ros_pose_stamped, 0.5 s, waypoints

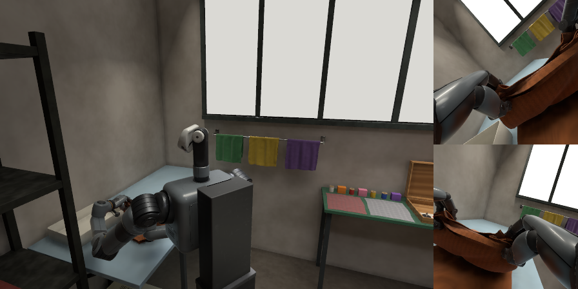R 538 42 934, 67 -17 -72, 46 -67 58, 5, tips 13 39 122, 25 59 125, 6 62 125, -13 55 122. L 694 144 931, 38 -45 -81, -45 67 -59, 5, tips 19 -42 121, 25 -64 124, 6 -63 124, -14 -58 121. Base. Camera -714 464 1680, 79 -56 -26, -58 -82 -1
right_pose: {position: {x: 0.5382, y: 0.0423, z: 0.9344}, orientation: {x: 0.861, y: 0.345, z: 0.305, w: 0.218}}
right_gripper: {position: 0.0053}
right_thumb: {thumb_x: 0.0131, thumb_y: 0.0386, thumb_z: 0.1217}
right_index: {index_x: 0.0246, index_y: 0.0591, index_z: 0.1245}
right_middle: {middle_x: 0.0056, middle_y: 0.0616, middle_z: 0.1251}
right_ring: {ring_x: -0.0133, ring_y: 0.0552, ring_z: 0.1218}
left_pose: {position: {x: 0.6936, y: 0.1440, z: 0.9313}, orientation: {x: -0.286, y: 0.907, z: -0.286, w: 0.119}}
left_gripper: {position: 0.0050}
left_thumb: {thumb_x: 0.0191, thumb_y: -0.0423, thumb_z: 0.1214}
left_index: {index_x: 0.0251, index_y: -0.0644, index_z: 0.1243}
left_middle: {middle_x: 0.0056, middle_y: -0.0630, middle_z: 0.1242}
left_ring: {ring_x: -0.0136, ring_y: -0.0585, ring_z: 0.1209}
base: {forward: 0.0000, left: 0.0000, turn_left: 0.000}

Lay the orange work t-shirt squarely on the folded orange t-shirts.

right_pose: {position: {x: 0.5237, y: 0.0600, z: 0.9089}, orientation: {x: 0.857, y: 0.345, z: 0.310, w: 0.225}}
right_gripper: {position: 0.0005}
right_thumb: {thumb_x: 0.0200, thumb_y: 0.0589, thumb_z: 0.1130}
right_index: {index_x: 0.0237, index_y: 0.0449, index_z: 0.1187}
right_middle: {middle_x: 0.0056, middle_y: 0.0531, middle_z: 0.1216}
right_ring: {ring_x: -0.0134, ring_y: 0.0540, ring_z: 0.1213}
left_pose: {position: {x: 0.6795, y: 0.1626, z: 0.9066}, orientation: {x: -0.286, y: 0.904, z: -0.294, w: 0.121}}
left_gripper: {position: 0.0000}
left_thumb: {thumb_x: 0.0202, thumb_y: -0.0599, thumb_z: 0.1129}
left_index: {index_x: 0.0242, index_y: -0.0509, index_z: 0.1203}
left_middle: {middle_x: 0.0056, middle_y: -0.0561, middle_z: 0.1214}
left_ring: {ring_x: -0.0137, ring_y: -0.0592, ring_z: 0.1209}
base: {forward: -0.0001, left: 0.0000, turn_left: 0.000}
